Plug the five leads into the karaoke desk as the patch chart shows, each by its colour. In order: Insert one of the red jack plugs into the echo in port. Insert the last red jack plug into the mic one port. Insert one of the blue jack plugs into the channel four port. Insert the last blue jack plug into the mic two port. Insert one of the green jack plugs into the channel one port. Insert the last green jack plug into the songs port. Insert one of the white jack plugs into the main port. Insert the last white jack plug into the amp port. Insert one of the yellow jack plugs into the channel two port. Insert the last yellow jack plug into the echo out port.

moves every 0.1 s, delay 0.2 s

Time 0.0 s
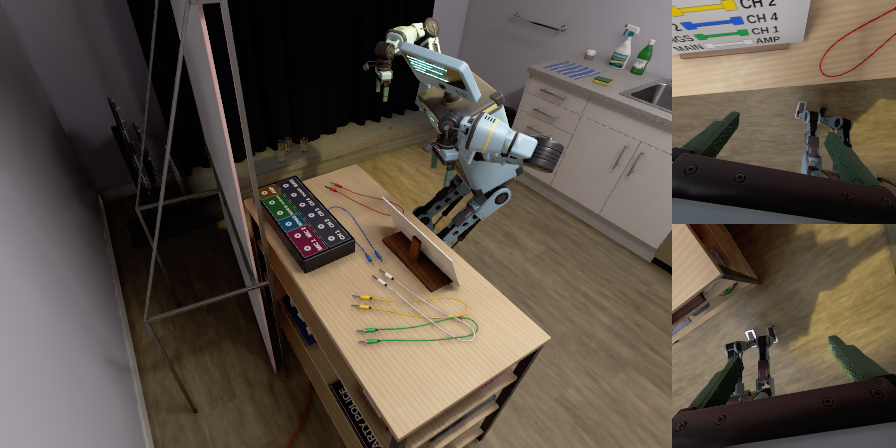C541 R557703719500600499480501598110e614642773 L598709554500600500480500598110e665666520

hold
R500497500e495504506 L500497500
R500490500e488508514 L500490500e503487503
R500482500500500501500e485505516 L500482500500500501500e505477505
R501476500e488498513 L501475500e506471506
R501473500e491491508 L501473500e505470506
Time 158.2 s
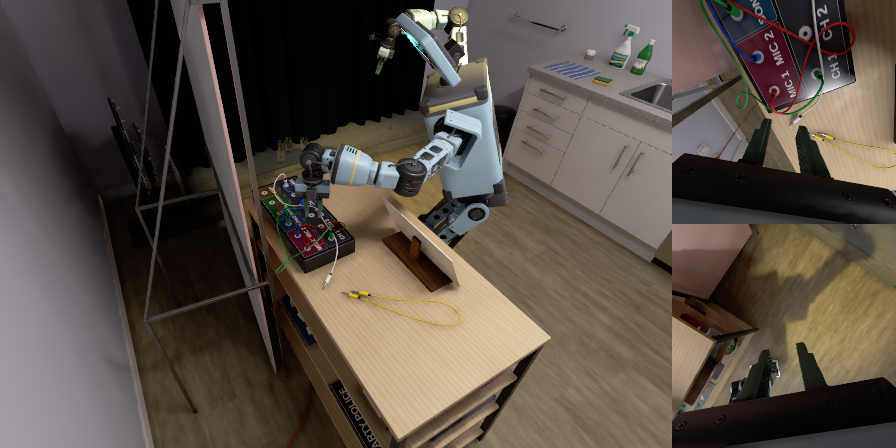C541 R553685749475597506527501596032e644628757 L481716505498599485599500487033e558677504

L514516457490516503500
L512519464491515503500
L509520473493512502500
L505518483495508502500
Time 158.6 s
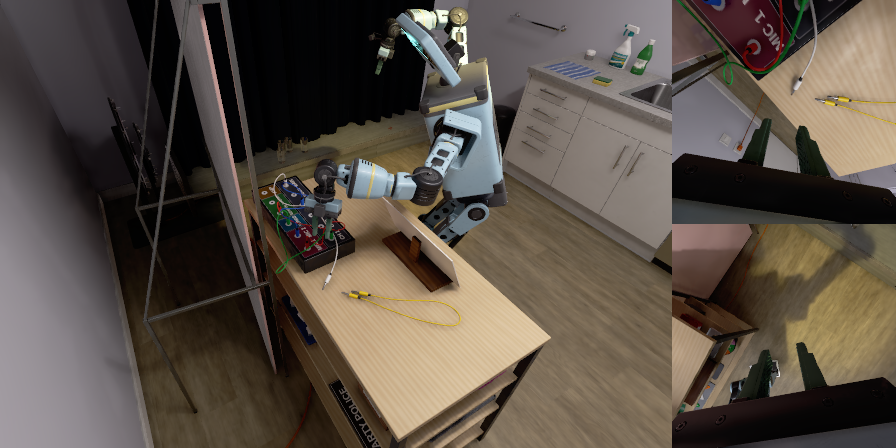C541 R553685749475597506527501596032e644628757 L488720484489596473594500465033e570680497

L502513492497505502500
L501506497499503501500
hold
L500500500
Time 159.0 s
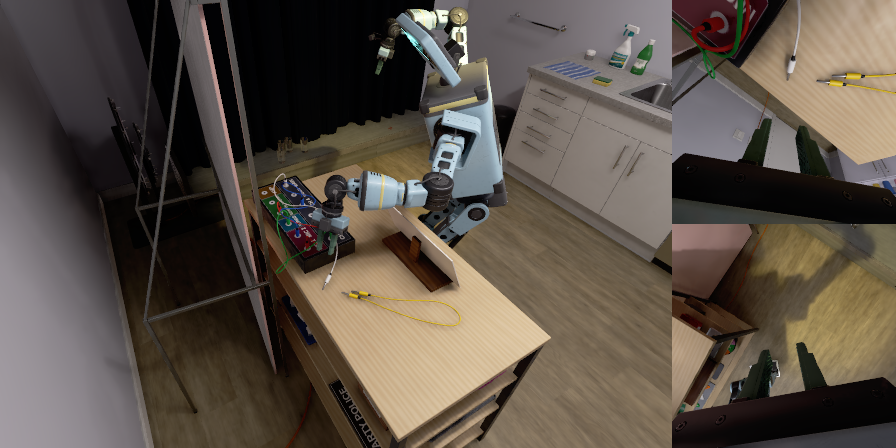C541 R553685749475597506528501596032e644628757 L490728476482593467588500453033e577682494

hold
L500501500500499500491
L501506501
L501512502499499500500
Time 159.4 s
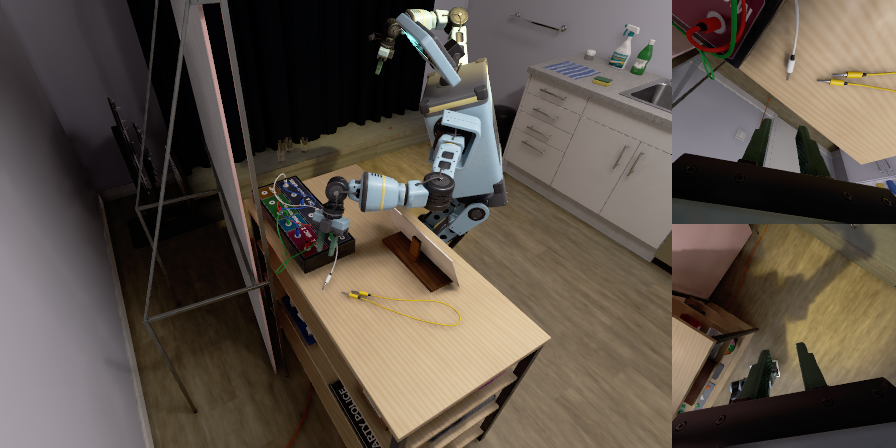C541 R553685749475597507528501596032e644628757 L490728476482593467587500452031e578682494

L502522503499499501500
L502532505499498501500
L503540505498497501500
L502545505
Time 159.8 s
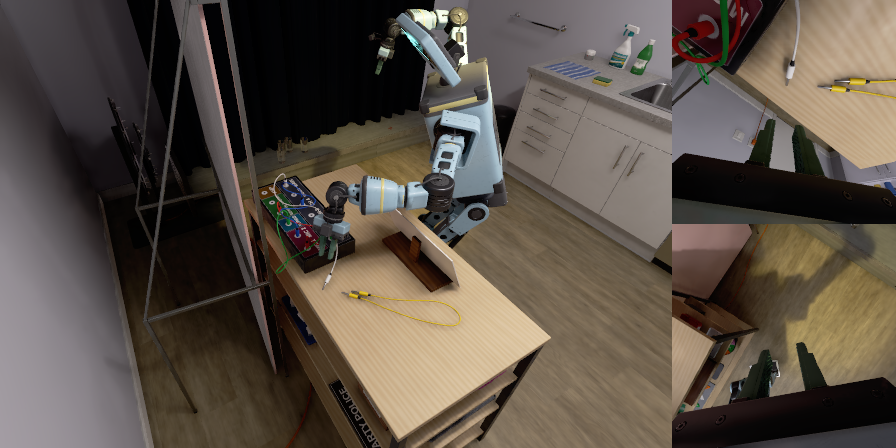C541 R553685749475597507528501596032e644628757 L491735477482592466588500453024e578683494

L502543503499499501500
L502536502
L501526501500499500500
L501516501
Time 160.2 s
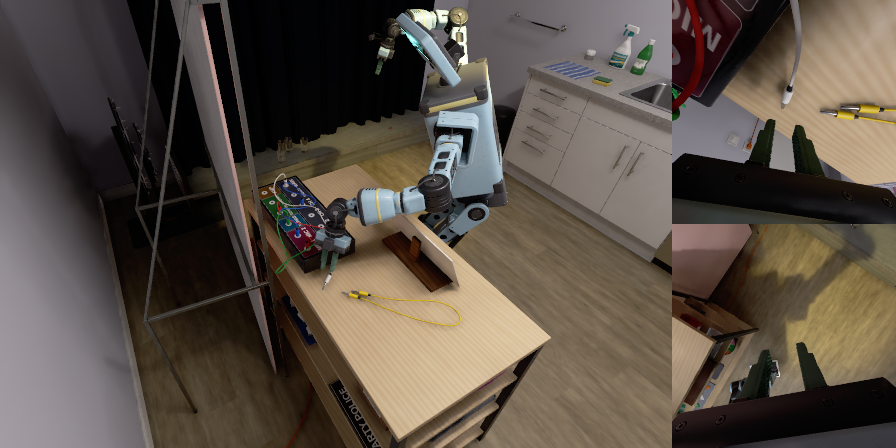C541 R553685749475597507528501596032e644628757 L491754478482591463590500456024e577684494

L500507501
L500502500
hold
hold
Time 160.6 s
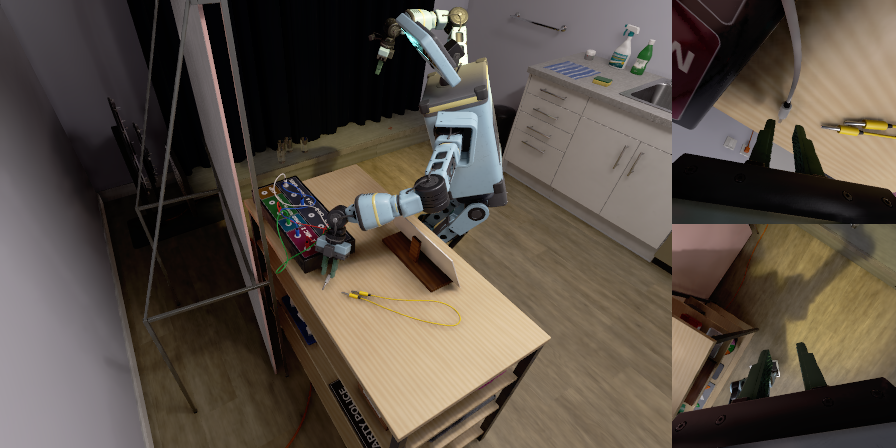C541 R553685749475597507528501596032e644628757 L491760479482591463590500457024e575685495

hold
hold
L500499500
hold
L499499500
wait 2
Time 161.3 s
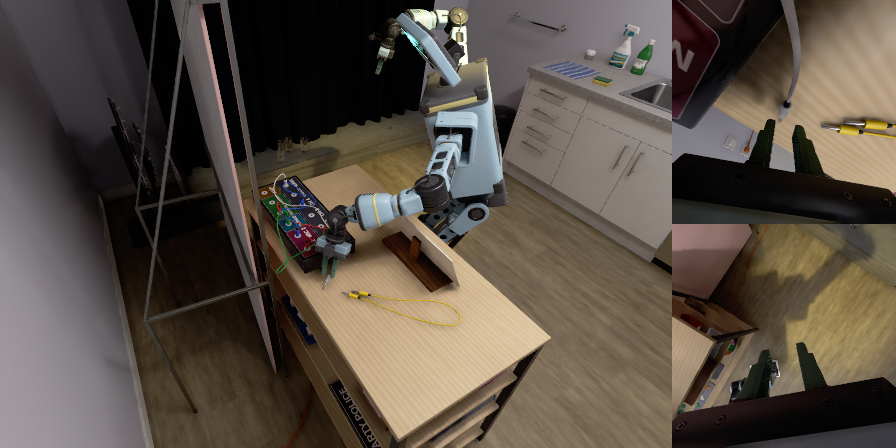C541 R553685749475597507528501596032e644628757 L491760479482591463590500457024e575685495

hold
L500503501
L500506502501501500500
L500510502502501499500
L500512502502501499500
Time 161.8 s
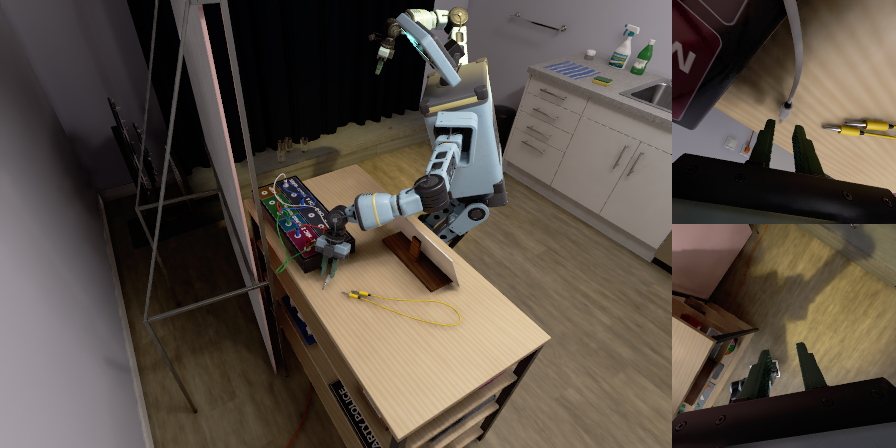C541 R553685749475597507528501596032e644628757 L491760479482591463590500456024e574685495

L500512503
L501511503
L501509503
L501507502
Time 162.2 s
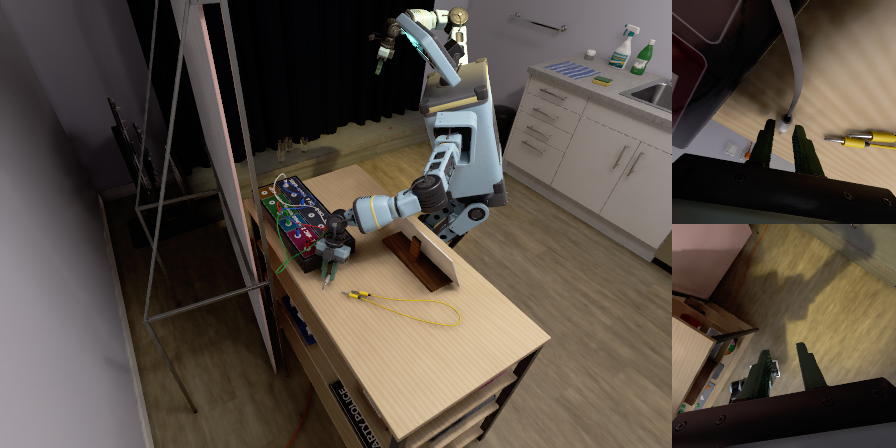C541 R553685749475597507528501596032e644628757 L491765480482592466589500455024e573685496

L501503501
hold
hold
L500500500500500500476
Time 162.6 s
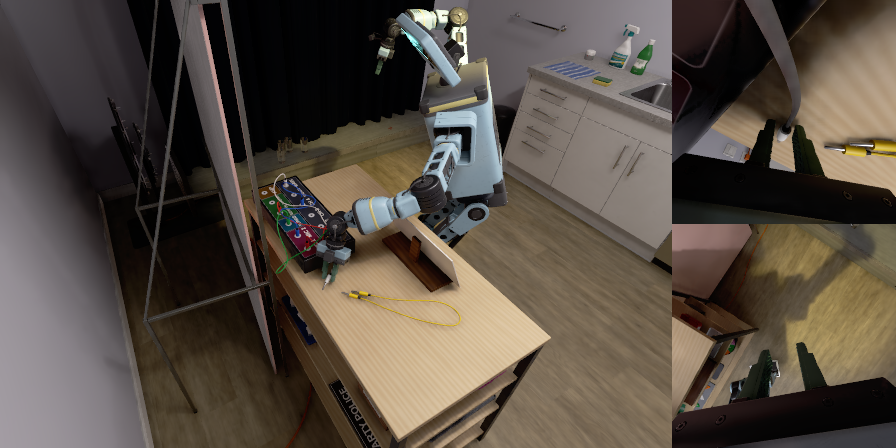C541 R553685749475597507528501596032e644628757 L491768481482592465589500455024e572686496

hold
hold
hold
hold
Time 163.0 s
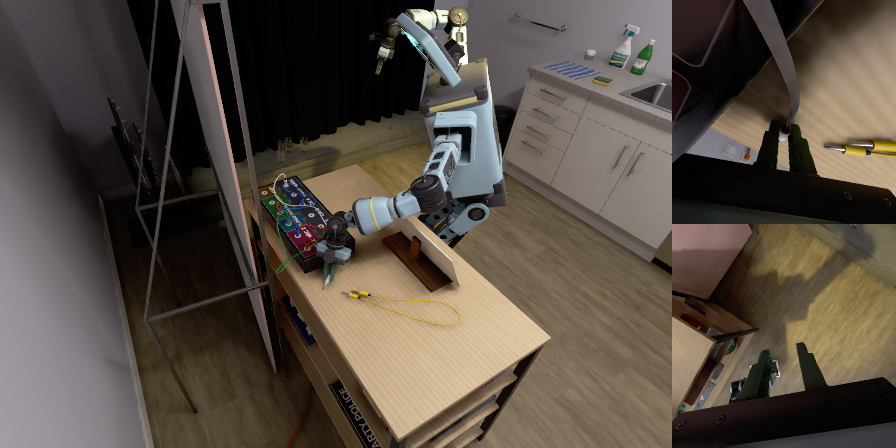C541 R553685749475597507528501596032e644628757 L492768481482592465589500455013e572686496

hold
L499494500
L499486500
L500475500
L500465501
L500455500
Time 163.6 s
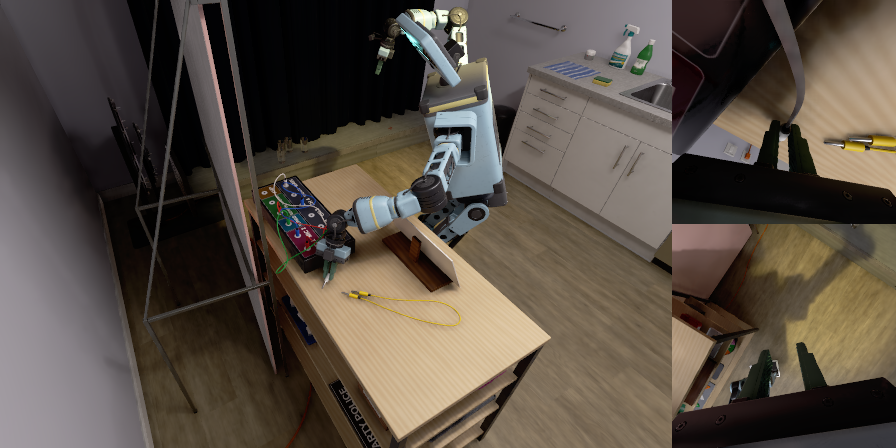C541 R553685749475597507528501596032e644628757 L491765481482592465589500455013e573685496

L499449500
L498448501501498499500
L498448503502496499500
L496451507504491498500
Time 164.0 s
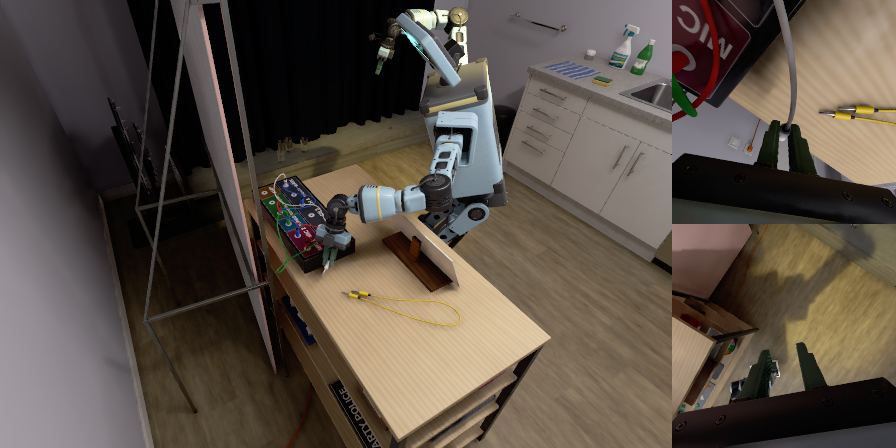C541 R553685749475597507528501596032e644628757 L491746481482592466589501455013e578683494

L493453512506487497500
L488461521509482497500
L484468530511478497500
L480477538511477498500e463489519
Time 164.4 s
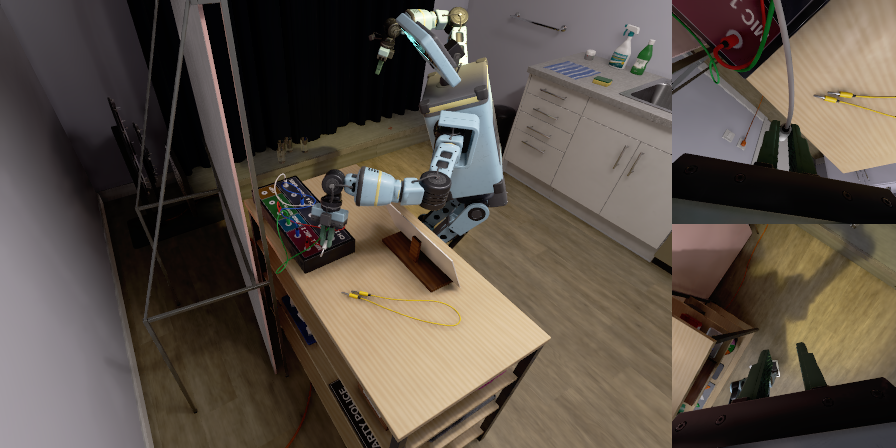C541 R553685749475597507528501596032e644628757 L490724484489595470594501466013e573681495

L476484543512476499500
L475488545512476501500
L474493546513476502500
L473495545513476503500
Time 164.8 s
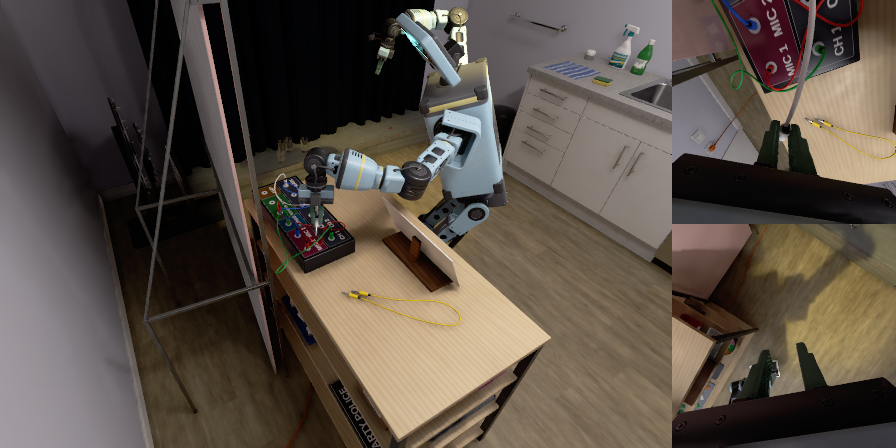C541 R553685749475597507528500596032e643627757 L482713499499599485600500499013e558677504

L473496545512477504500
L473496545512477506500
L473497543512476507500
L472497543511476507500e491499511
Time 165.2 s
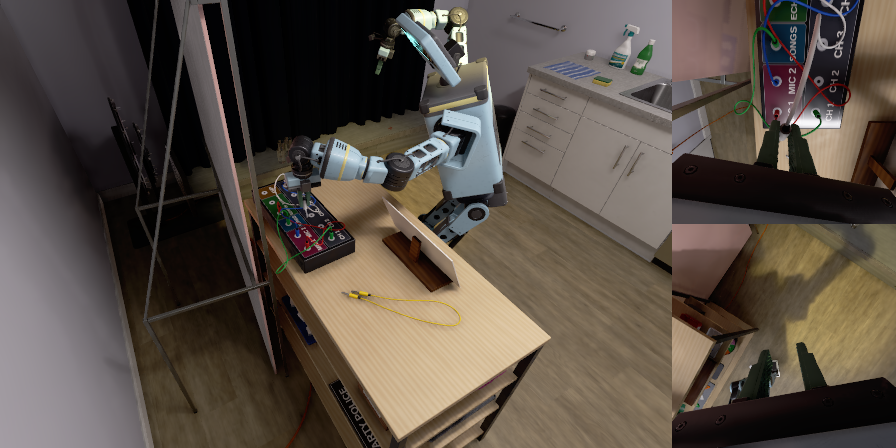C541 R553685749475597507528500596032e643627757 L471711520498600504594500534013e547676513

L472497543511476508500
L472497543510476509500
L472498541509477510500
L471498541508477511500
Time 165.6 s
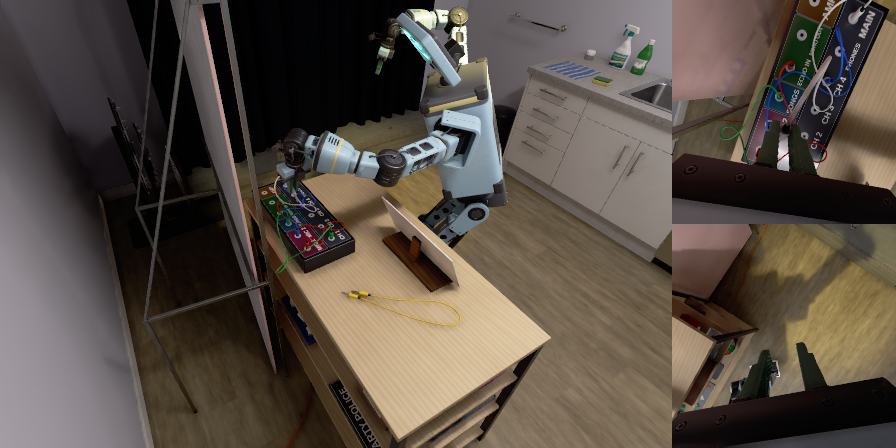C541 R553685749475597507528501596032e644627757 L459709539485597518576500565013e542676518

L471497541507476512500
L471498541506476512500
L471498541506477512500e488500516
L470499542505477513500e484498522
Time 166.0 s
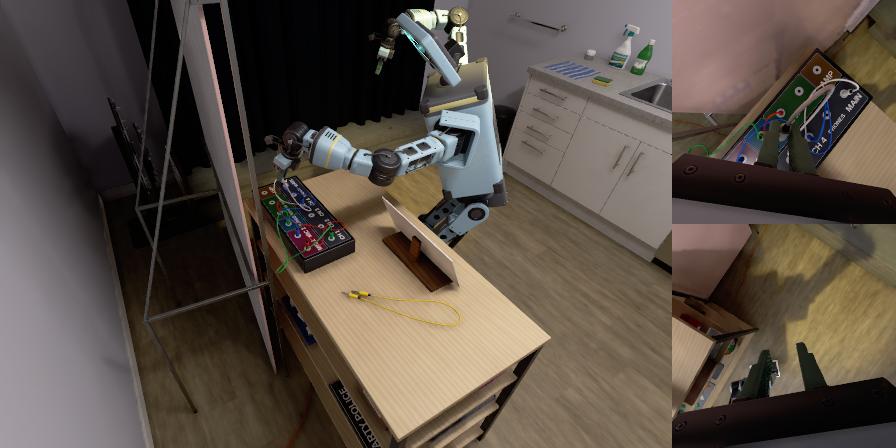C541 R553685749475597507528501596032e643627757 L447708556463591519548501588013e539678522

L470498542503477514500
L471501540502477514500
L473507537501476513500
L477517530499477512500
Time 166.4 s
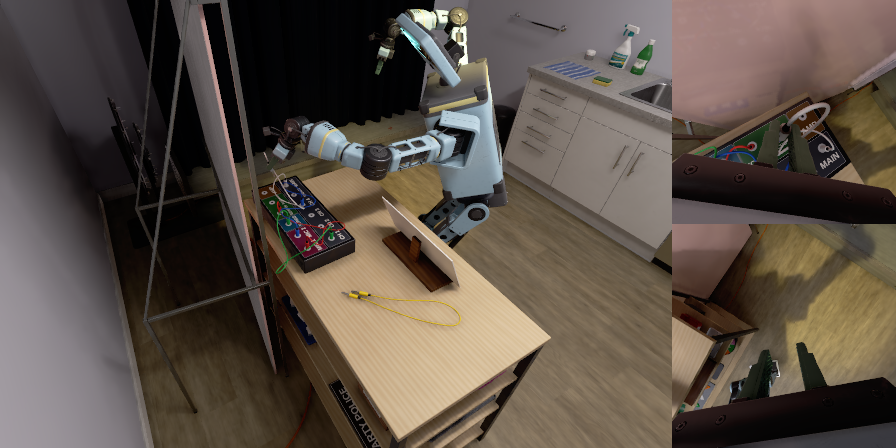C541 R553685749475597507528501596032e644628757 L434708574442581508515500599013e532678532

L482526523498479512500
L488537514498483510500
L493543508499488507500e495519522
L497544503499493504500e498518515
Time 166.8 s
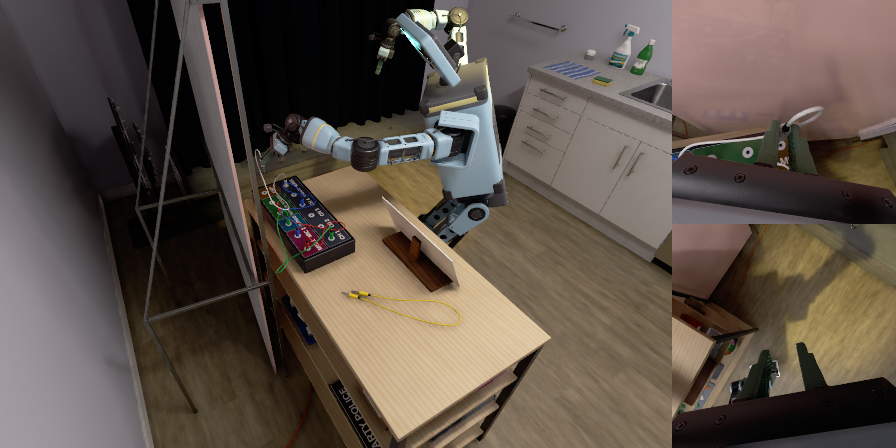C541 R553685749475597507528501596032e643628757 L424714588429569486481500598013e525682549

L500539500e500517508
L501529499500499500500e500514504
L501519499e500509502
L500508500
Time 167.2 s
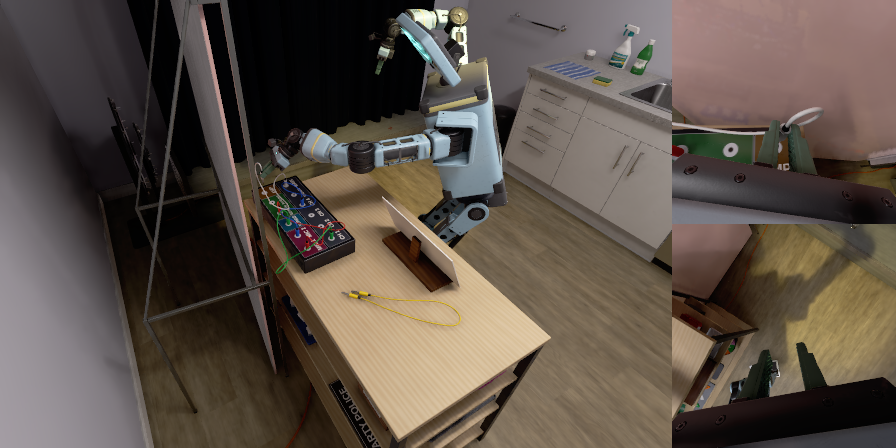C541 R553685749475597507527501596032e644627757 L422732590427564476469500595013e523690556

L500502500
hold
hold
hold
